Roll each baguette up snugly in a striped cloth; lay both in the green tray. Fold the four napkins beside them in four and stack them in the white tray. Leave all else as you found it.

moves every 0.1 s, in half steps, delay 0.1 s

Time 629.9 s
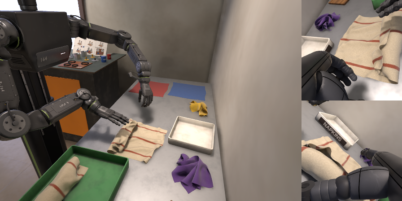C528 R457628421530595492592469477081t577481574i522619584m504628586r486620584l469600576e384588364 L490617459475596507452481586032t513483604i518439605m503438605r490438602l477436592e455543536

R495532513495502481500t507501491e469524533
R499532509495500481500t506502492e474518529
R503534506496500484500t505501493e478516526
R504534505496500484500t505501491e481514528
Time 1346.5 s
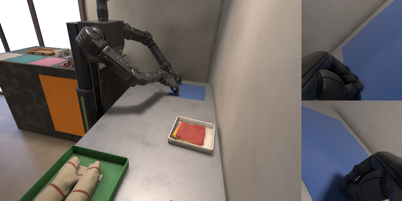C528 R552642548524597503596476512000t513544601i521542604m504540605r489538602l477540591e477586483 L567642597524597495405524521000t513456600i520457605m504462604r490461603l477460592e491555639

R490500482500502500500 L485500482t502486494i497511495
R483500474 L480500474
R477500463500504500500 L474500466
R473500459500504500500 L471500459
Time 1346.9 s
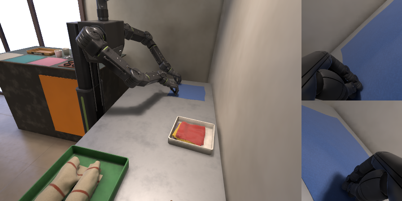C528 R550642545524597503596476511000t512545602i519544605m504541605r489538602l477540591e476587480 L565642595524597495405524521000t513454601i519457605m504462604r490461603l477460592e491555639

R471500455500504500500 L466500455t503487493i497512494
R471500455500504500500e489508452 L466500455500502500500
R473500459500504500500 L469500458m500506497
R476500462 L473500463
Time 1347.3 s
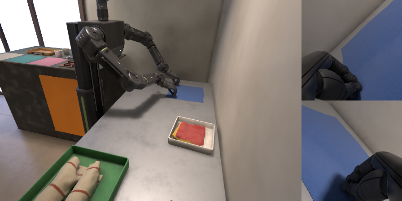C528 R546642538524597502597476509000t512545601i519544605m504541605r489538602l477540591e474590472 L560642588524597495405524521000t512454601i518456605m504461605r490461602l477460592e491556639

R481500473500502500500 L478500471
R486500480500502500500 L484500479
R491500488 L489500487
hold
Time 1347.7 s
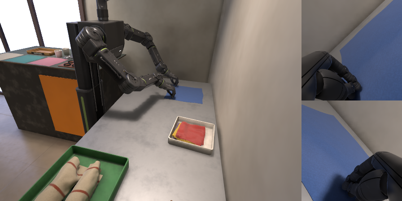C528 R543642534524597502597476507000t512545601i519544605m504541605r489538602l477540591e472591466 L557642583524597495405524521000t511454601i517457605m502462604r490462602l477460592e491557638

hold
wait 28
R495500492 L494500494
R490500485500502500500 L490500485500502500500
R484500472 L484500472
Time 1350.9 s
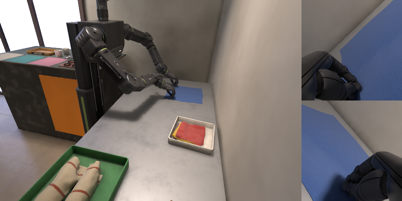C528 R543642533524597502597476507000t512545601i519544605m504541605r489538602l477540591e472591466 L556642583524597495405524521000t511453601i517457605m502462604r490462602l477460592e491557638

R477500461500504500500 L478500459500504500500
R470500445500506500500 L470502445500506500500e517510482
R463500432500508500500 L462502434
R459500425500508500500e468500432 L457500423500508500500
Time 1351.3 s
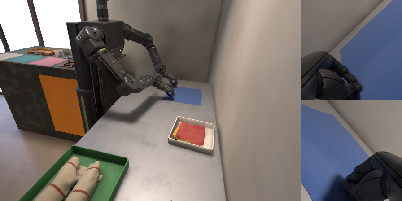C528 R540642528524597501597476505000t512545601i519544605m504541605r489538602l477540591e469592460 L553642577524597495406524523000t511453601i517457605m502462604r490462602l477460592e492558637

R456500421500508500500e465498429 L453502419499508502500
R454500417500508500500e463494429 L452502416499508502500
R454500417500508500500e458494429 L452502416500508500500
R455500415500508500500e455492431 L452502416500508500500
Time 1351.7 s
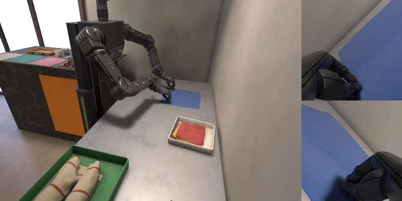C528 R533642515524597500597476501000t512545601i519544605m504541605r489538602l477540591e463592449 L546642565523597494407524527000t511453601i517457605m502462604r490462602l477460592e495561633

R454500417500508500500e453490435 L452502416500508500500
R454500417500508500500e451488437 L453502419499508502500
R455500422500508500500e453486442 L455502422500508500500
R462500431500508500500e458484450 L460502430
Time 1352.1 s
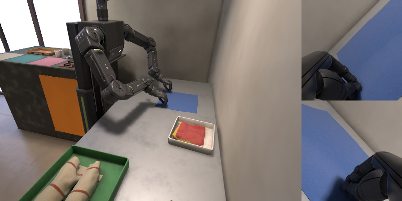C528 R525642501524597499597476496000t512546601i519544605m504541605r489538602l477540591e455590437 L539642551523597493408524531000t511453601i517457605m502462604r490462602l477460592e499566626

R469500442499506502500 L467502441500504500500
R476500458 L474502457497504501500
R482500471500504500500 L482502471
L490502482
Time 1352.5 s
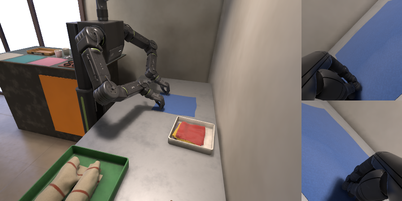C528 R520642491524597498597476493000t512546601i519544605m504541605r489538602l477540591e449588429 L533642541523597492409524534000t511453601i517457605m502462604r490462602l477460592e501571620

R495500492 L493502491500502500500
hold
L498502499
R498500499
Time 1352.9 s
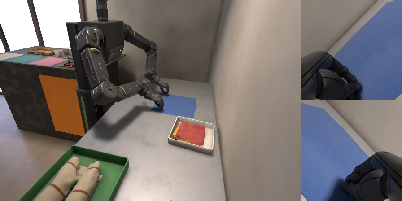C528 R519642489524597498597476492000t512545601i519544605m504541605r489538602l477540591e447587428 L532642539523597491409524535000t511453601i517457605m502462604r490462602l477460592e502572619

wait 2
B498499500
B491494500
B480487500
B470481500
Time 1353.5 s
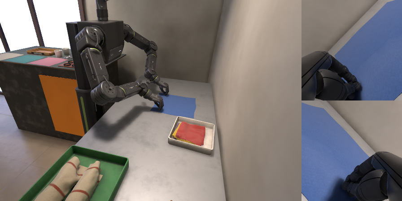C528 R518642489524597498597476492000t512546601i519544605m504541605r489538602l477540591e445587427 L531642538522597491409524535000t511453601i517457605m502462604r490462602l477460592e500571618

B462475500
B455471500
B449468500
B446466499
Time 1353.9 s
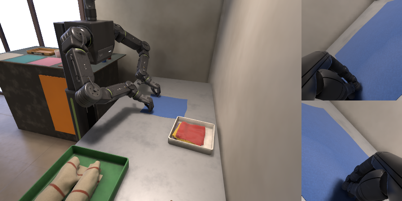C528 R499642483524597498597476492000t512546601i519544605m504541605r489538602l477540591e427587422 L513642532523597491409524535000t511453600i517457605m502462604r490462602l477460592e482572613

B446464499
B447465500
B450467500
B455471500
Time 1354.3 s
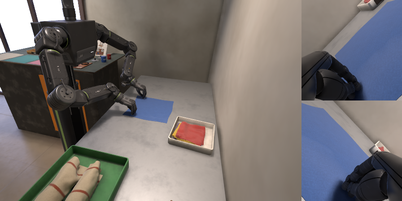C528 R473642474524597498597476491000t512546601i519544605m504541605r489538602l477540591e401587413 L486642523523597491410524535000t511453600i517457605m502462604r490462602l477460592e456572604

B461475500
B470481500
B480487500
B490494500
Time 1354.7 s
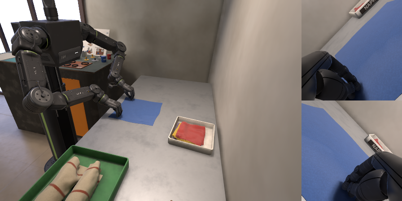C528 R453642467525597498597475491000t512546601i519544605m504541605r489538602l477540591e382587407 L466642517523597491410524535000t511453600i517457605m502462605r490462602l477460592e437572597

hold
hold
hold
hold
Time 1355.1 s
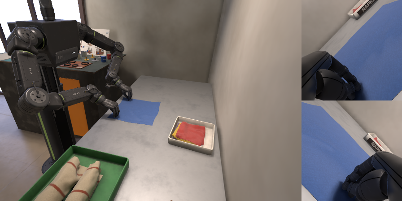C528 R451642467524597498597476491000t512545601i519544605m504541605r489538602l477540591e379587406 L464642516522597491410524535000t511453601i517457605m502462604r490462602l477460592e434572597

hold
hold
hold
L500500500
hold
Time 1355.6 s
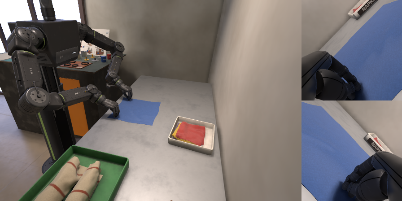C528 R451642467524597498597476491000t512546601i519544605m504541605r489538602l477540591e379587406 L464642516522597491410524535000t511453600i517457605m502462604r490462602l477460592e434572597

hold
hold
hold
hold
hold
L497500501
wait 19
R495500501 L495500501
R489500503 L490500501
R478500506 L481500505
R470500508 L474500505500502500500
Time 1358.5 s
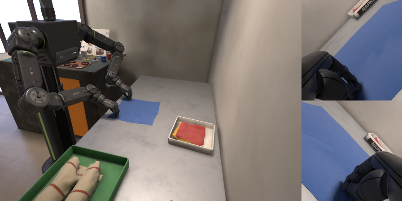C528 R450642467524597498597476491000t512546601i519544605m504541605r489538602l477540591e379587406 L463642517523597491410524535000t511453600i517457605m502462605r490462602l477460592e434572597

R463500508 L467500508
R460500509 L463500508
R457500510 L462500510500502500500
R456500511 L462500510
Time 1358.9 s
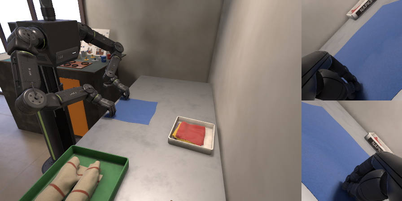C528 R444642468524597498597476491000t512546601i519544605m504541605r489538602l477540591e376588405 L458642518522597491410524536000t511453600i517457605m502462605r490462602l477460592e432572599

R456500511 L462500510500502500500
R456500511e485504498 L462500510500502500500e493502508
R459500511e488502497 L463500508
R462500510 L465500507500502500500
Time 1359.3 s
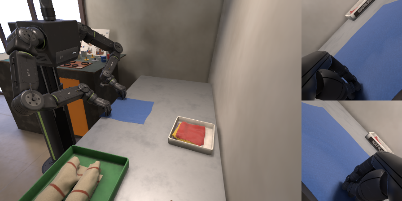C528 R437642470524597498597476491000t512546601i519544605m504541605r489538602l477540591e372590405 L452642520523597491410524537000t511453600i517457605m502462605r490462602l477460592e430573601

R468500507 L471500506
R476500505 L479500504
hold
L495500501
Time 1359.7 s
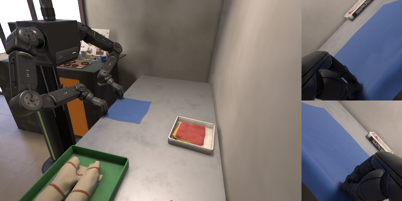C528 R432642471524597498597476491000t512546601i519544605m504541605r489538602l477540591e370590405 L448642520522597491411524538000t511453600i517457605m502462605r490462602l477460592e429573601

hold
hold
R497498501
R498492499498498499500 L499492502499502497500
R498482496499498497500 L498482503498502496500
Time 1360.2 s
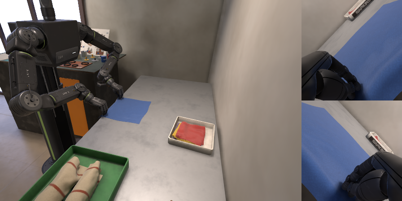C528 R432642471524597498597476491000t512546601i519544605m504541605r489538602l477540591e370590405 L447642521522597491411524538000t511453600i517457605m502462605r490462602l477460592e429573602

R499466495500496493500 L500466504497504494500
R498456492499496490500 L500456507496504491500
R498458492499496490500 L500456507496504491500
R497466494498496492500 L501466505497504494500
